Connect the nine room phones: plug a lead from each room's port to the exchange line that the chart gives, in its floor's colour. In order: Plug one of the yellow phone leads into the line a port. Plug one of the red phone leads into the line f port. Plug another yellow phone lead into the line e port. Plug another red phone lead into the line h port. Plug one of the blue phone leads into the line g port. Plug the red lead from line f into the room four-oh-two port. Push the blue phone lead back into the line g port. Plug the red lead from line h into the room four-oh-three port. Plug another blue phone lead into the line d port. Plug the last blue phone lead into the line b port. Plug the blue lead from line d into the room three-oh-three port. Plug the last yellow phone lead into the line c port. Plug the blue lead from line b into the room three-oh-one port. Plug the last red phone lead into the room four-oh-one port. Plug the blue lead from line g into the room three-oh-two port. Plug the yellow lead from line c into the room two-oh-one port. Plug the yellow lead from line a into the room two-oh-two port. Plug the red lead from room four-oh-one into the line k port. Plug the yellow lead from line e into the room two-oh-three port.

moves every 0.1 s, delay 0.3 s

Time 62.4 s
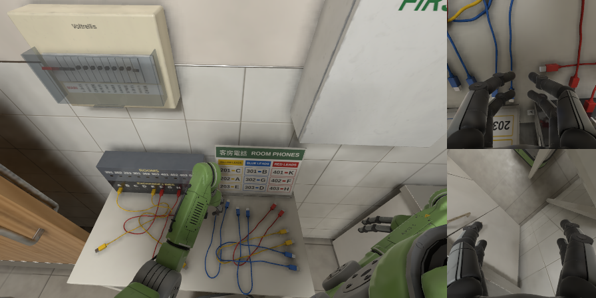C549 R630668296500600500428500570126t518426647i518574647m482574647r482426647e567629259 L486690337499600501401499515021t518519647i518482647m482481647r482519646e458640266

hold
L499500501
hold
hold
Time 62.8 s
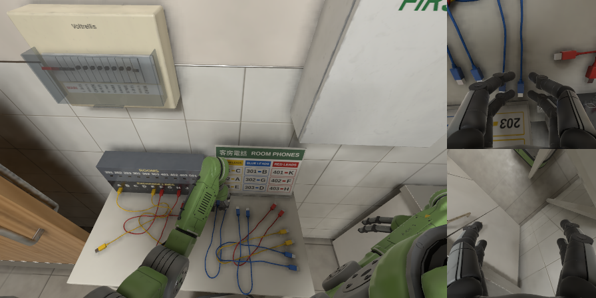C549 R630668296500600500428500570126t518426647i518574647m482574647r482426647e567629259 L490693342500600500401500516021t518519647i518482647m482481647r482519646e460638271

hold
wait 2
L499506499
L499512499500501500500
L499513499
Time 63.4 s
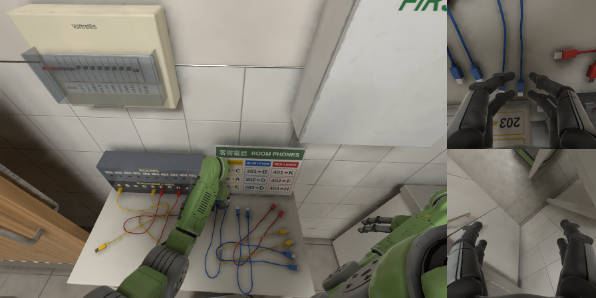C549 R630668296500600500428500570126t518426647i518574647m482574647r482426647e567629259 L490693342500600500401500516021t518519647i518482647m482481647r482519646e460638271

L500511500
L499508500
L499506499t500497500i500503500m500503500r500498500
Lt500495500i500505500m500505500r500495500
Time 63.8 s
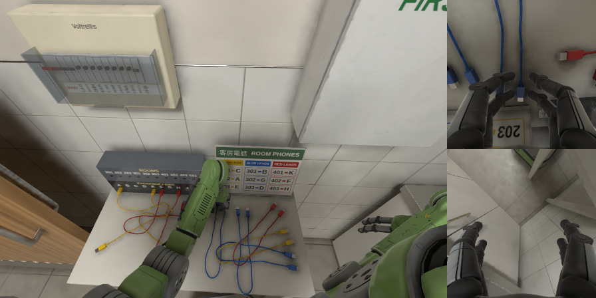C549 R630668296500600500428500570126t518426647i518574647m482574647r482426647e567629259 L490698342500600500401500517021t518519647i518482647m482481647r482519646e460639271

Lt500495500m500505500
Lt500495500i500505500m500505500r500495500
Lt500495500i500505500m500505500r500495500
Lt500495500i500505500m500501500r500500499
